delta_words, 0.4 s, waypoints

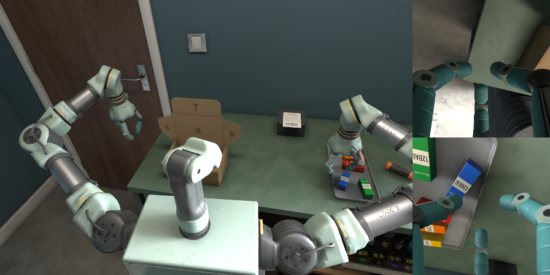R 399 665 659, 5 99 11, -89 -1 46, 51, tips 0 -34 147, 29 17 147, -29 17 147. L -343 586 824, 5 100 7, 83 -8 55, 26, tips 0 21 146, 18 -11 147, -18 -10 147. Base. Camera 1580, -5 61 79, 100 9 0

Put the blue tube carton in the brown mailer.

R right 29 down 12 near 3 cw 7 open 1t500500500i500500500m500500500 L right 0 tipaway 0 close 1t500500500i500500500m500500500 B500500500
